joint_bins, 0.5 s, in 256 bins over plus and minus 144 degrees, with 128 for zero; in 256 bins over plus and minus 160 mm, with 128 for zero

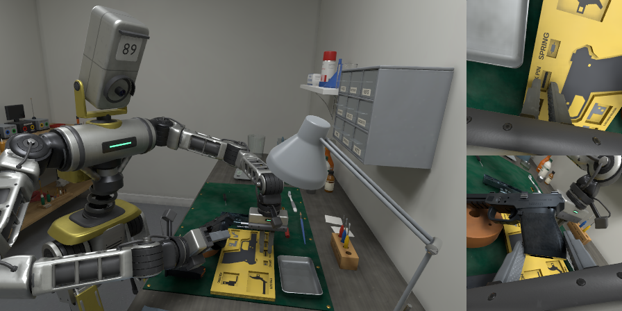R joints 51 40 -66 97 -55 32 -117, 467 14 988, 15 96 -23, 67 7 73, 57. L joints 74 30 -78 73 -105 90 -22, 535 174 907, 0 0 -100, -90 -44 0, 13. Torso joints 439. Base. Camera 842 -518 1401, -51 82 -27, 84 54 4

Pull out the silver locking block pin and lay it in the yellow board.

128 128 128 128 128 128 128 109 128 135 131 139 130 126 125 34 128 128 128 128
